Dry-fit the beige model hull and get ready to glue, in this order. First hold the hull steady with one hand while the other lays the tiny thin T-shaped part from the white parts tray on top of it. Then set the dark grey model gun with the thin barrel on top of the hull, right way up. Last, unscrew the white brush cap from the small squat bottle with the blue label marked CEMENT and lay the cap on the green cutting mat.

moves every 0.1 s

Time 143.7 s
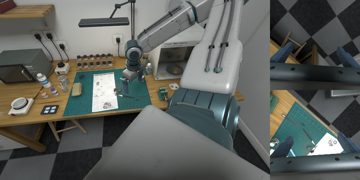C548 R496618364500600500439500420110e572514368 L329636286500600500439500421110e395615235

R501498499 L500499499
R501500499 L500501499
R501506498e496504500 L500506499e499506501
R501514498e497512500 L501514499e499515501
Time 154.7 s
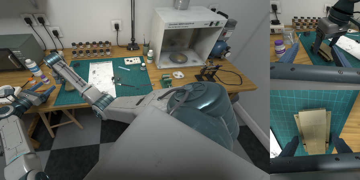C548 R390639392492596526405500470082e465613326 L372621370530507595595500469081e417617251

R501503499
hold
hold
R501499500500500500482
hold
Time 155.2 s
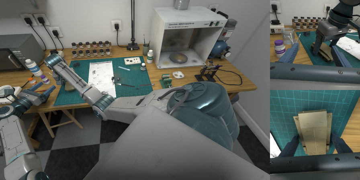C548 R390640392492596526405500470082e465613326 L372621370530507595595500469081e417617251

hold
R500498499
hold
hold
R501495499500500500496
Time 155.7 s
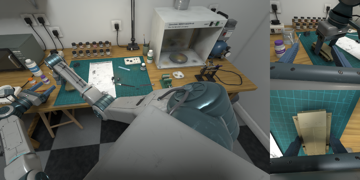C548 R390640392492596526405500470068e465613326 L372621370530507595595500469081e417617251

R501491499
R501484499
R500477499
R500474499
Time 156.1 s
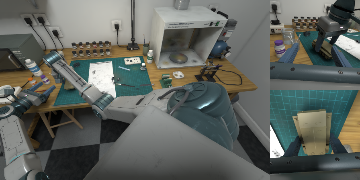C548 R391636392492596526405500470067e465612327 L372621370530507595595500469081e417617251

R500477499
R501485499
R501492499
hold
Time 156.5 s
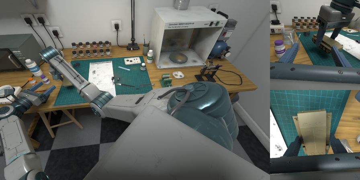C548 R390630392492596526405500470067e463610328 L372621370530507595595500469081e417617251

hold
hold
R499498499501503500500
R497497498501506500500
R493495498500511500500
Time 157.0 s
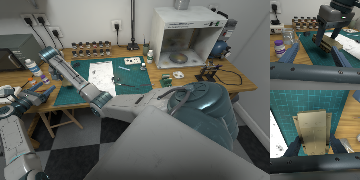C548 R390630392493596527404500473067e463610327 L372621370530507595595500469081e417617251

R489493497500515501500
R486492497500519500500
R485492496500521500500
R485491497500522500500
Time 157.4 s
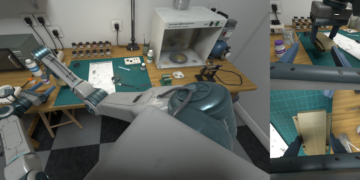C548 R385628391499596527400500495067e457603327 L372621370530507595595500469081e417617251

R485492497500522501500
R486492497500521501500
R487493496501519500500 L501498500
R491494497500515500500 L502499502
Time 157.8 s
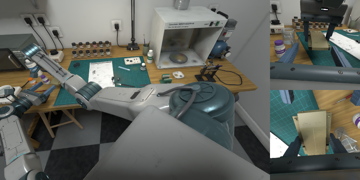C548 R380626390506596527402500521067e452593328 L372621370530507595595500469081e417617251

R494495497500510500500 L503500506
L505502512
R499497499500502500500 L507503518
L508503520
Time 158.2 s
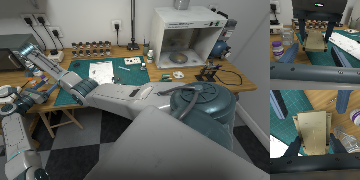C548 R378625390508596526405500530067e450589329 L374622375531507595595500469081e416614254

R501498499 L507502518
L506500513
L504498508
L503498504
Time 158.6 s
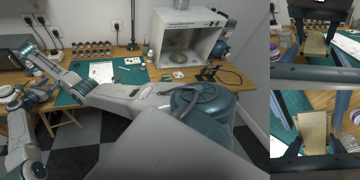C548 R378625390509596526405500530067e450588329 L376623380531507595595500469081e415609257

hold
hold
L500498498500500500483
hold
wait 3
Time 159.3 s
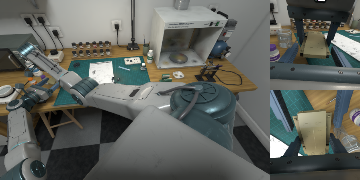C548 R378625390509596526405500530067e450588329 L376623381531507595595500469081e415609258

hold
hold
hold
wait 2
R501498498500500500514 L501498499501500500495
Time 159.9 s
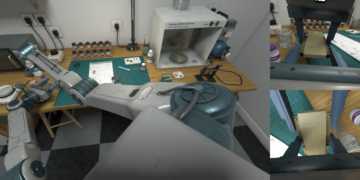C548 R378625390509596526405500530067e450588329 L376623381531507595595500469068e415609258

hold
hold
hold
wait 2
R501497499
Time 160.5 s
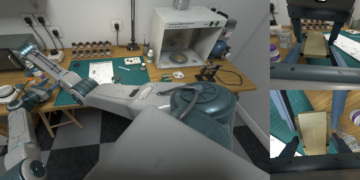C548 R378625390509596526405500530081e450589329 L376623381530507595595500469067e415609258

R501495499
R501490500
R501485500
R505480503501500501497
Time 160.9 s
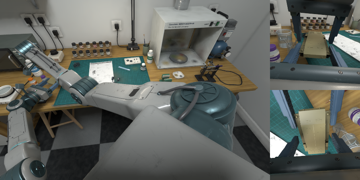C548 R378622390509596526405500530081e450587329 L376623381531507595595500469067e415609258

R512477508501498502500
R524476516501497504500
R535477526502496505500
R545479533502495506489
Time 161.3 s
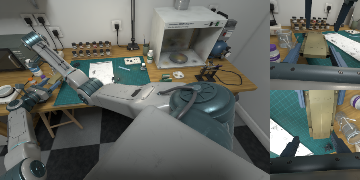C548 R387614397502596528404495526069e454592332 L376623381531507595595500469067e415609258

R550480538503494507500
R552482539503493507494
R554484540504493506500
R555488540504493505494 L501498498
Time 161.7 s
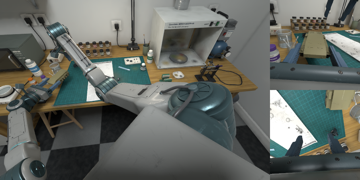C548 R405608411492595531403486518056e467601342 L375623381531507595595500469067e415609258

R556491541504494504500
R557495541504494503494
R558498541504494503500
R559502539505494502495
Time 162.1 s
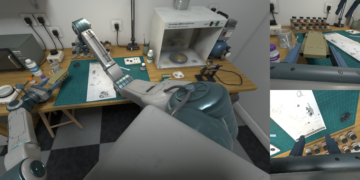C548 R426608427485593535402481509045e486606353 L375623381531507595595500469067e414609257

R560505538505494501500
R561509536505494499494
R561513534505494498500
R561516531506494498494
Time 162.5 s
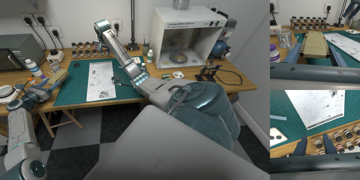C548 R447612440483590539402481500033e507608362 L375623381531507595595500469067e414609257

R561519528506494497500
R561521525506495496494
R560523522506495495500
R559524518506495494494
